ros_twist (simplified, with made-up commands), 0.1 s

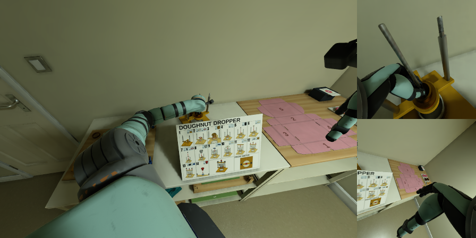R 405 11 482, 0 0 -100, 100 0 0, 81, tips 13 -10 103, 18 89 104, 3 90 105. L 548 496 127, 38 -6 -92, -20 -98 -2, 8, tips 13 -29 105, 17 -50 105, 4 -49 105. Base. Head 52 41. Camera 72 68 655, 42 59 -69, 79 -61 -4

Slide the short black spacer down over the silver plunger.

right_twist: {linear: {x: 0.000, y: 0.000, z: 0.000}, angular: {x: 0.00, y: 0.00, z: 0.00}}
right_gripper: {position: 0.081}
right_thumb: {thumb_x: 0.000, thumb_y: 0.000, thumb_z: 0.000}
right_index: {index_x: 0.000, index_y: 0.000, index_z: 0.000}
right_middle: {middle_x: 0.000, middle_y: 0.000, middle_z: 0.000}
left_twist: {linear: {x: 0.000, y: 0.000, z: 0.000}, angular: {x: 0.00, y: 0.00, z: 0.00}}
left_gripper: {position: 0.000}
left_thumb: {thumb_x: 0.000, thumb_y: 0.040, thumb_z: 0.020}
left_index: {index_x: -0.004, index_y: -0.024, index_z: 0.014}
left_middle: {middle_x: 0.004, middle_y: -0.023, middle_z: 0.007}
cmd_vel: {linear: {x: 0.000, y: 0.000}, angular: {z: 0.00}}
head: {pan: 0.00, tilt: 0.00}
